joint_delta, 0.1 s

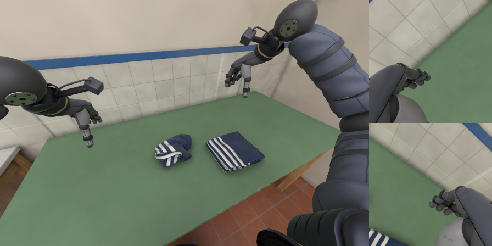R joints 100 70 -58 106 -97 98 -147, 489 -362 341, 0 0 -100, 100 0 0, 88, tips 15 -5 124, 21 97 125, 4 99 125, -13 99 122, -28 99 105. L joints 99 44 -71 117 72 -98 68, 505 148 266, 0 0 -100, -100 0 0, 96, tips 15 12 123, 21 -106 124, 4 -106 125, -13 -107 122, -28 -104 102. Torso joints 608. Head -19 39. Camera 131 -29 531, 74 -26 -62, -33 -94 0

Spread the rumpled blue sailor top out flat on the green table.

R483486493546489490557487t500506500i500495500m500495500r500495500l501495502
